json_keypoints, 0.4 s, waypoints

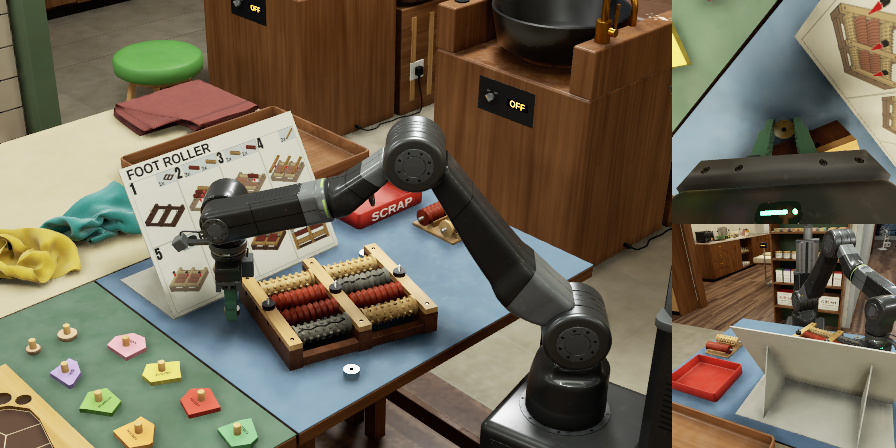R 633 259 36, 0 0 -100, 63 -78 0, 27. Base. Camera -529 1541 1168, 51 -71 -48, -81 -58 -1
{"arm": {"points": [633.4, 258.9, 156.2, 618.7, 277.3, 36.3, 648.2, 240.7, 36.2]}, "base": [0.0, 0.0, 0.000]}

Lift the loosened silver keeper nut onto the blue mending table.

{"arm": {"points": [633.4, 258.1, 134.1, 614.8, 281.9, 14.2, 651.4, 234.3, 14.1]}, "base": [-0.2, 0.1, 0.000]}
